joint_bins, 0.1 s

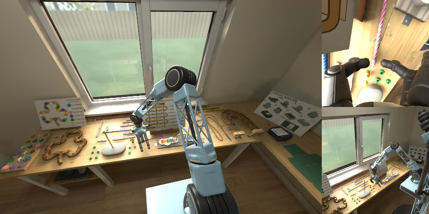R joints 2 51 35 108 -42 39 -135, 611 257 45, -8 -1 -100, -97 -23 8, 27, tips 0 -27 158, 30 125 157, 0 24 160, -30 123 159. Torso joints 505. Base. Camera 23 188 906, 75 -14 -65, -19 -98 0

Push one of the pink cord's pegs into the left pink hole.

128 129 128 128 128 127 128 44 128 130 127 128 128 128 128 126 128 128 128 128 128 128 128 128
